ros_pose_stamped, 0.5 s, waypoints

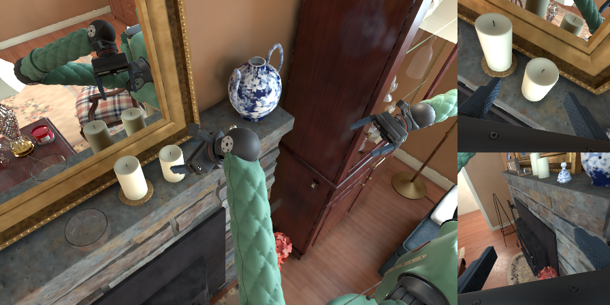R 494 -11 1413, 36 91 -21, 93 -35 4, 110. L 729 530 1532, 72 27 -64, 35 -94 0, 90. Camera 236 808 2219, 48 -42 -77, -65 -76 1
right_pose: {position: {x: 0.4940, y: -0.0106, z: 1.4129}, orientation: {x: -0.634, y: -0.453, z: -0.525, w: 0.342}}
right_gripper: {position: 0.1100}
left_pose: {position: {x: 0.7291, y: 0.5299, z: 1.5320}, orientation: {x: -0.890, y: -0.161, z: -0.420, w: 0.075}}
left_gripper: {position: 0.0897}

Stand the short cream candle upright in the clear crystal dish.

right_pose: {position: {x: 0.4947, y: -0.0100, z: 1.4125}, orientation: {x: -0.634, y: -0.453, z: -0.525, w: 0.342}}
left_pose: {position: {x: 0.7513, y: 0.5200, z: 1.5051}, orientation: {x: -0.887, y: -0.176, z: -0.418, w: 0.083}}
